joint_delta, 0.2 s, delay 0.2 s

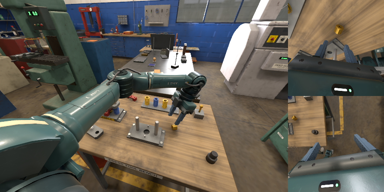R joints 73 72 -47 125 -91 92 28, 418 -280 243, 40 16 -90, 38 -92 0, 110. L joints 87 14 -92 65 -88 105 10, 509 107 90, -24 21 -95, -66 -75 0, 53. Torso joints 406. Base. Camera 106 44 491, 71 41 -57, 50 -86 0

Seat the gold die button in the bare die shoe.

R506497502497504507500500 L495404438358503513388500 T496 B500500500
